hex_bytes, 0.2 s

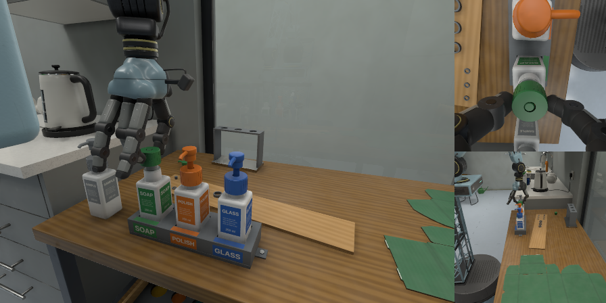R -162 146 447, -3 100 0, -36 -1 -93, 34, tips 0 -30 176, 30 102 174, 0 27 178, -30 95 176. Base. Camera 339, 0 32 95, 100 0 0

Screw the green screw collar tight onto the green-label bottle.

8077FE829800800800DED800800800800800800800800800800800800800800800
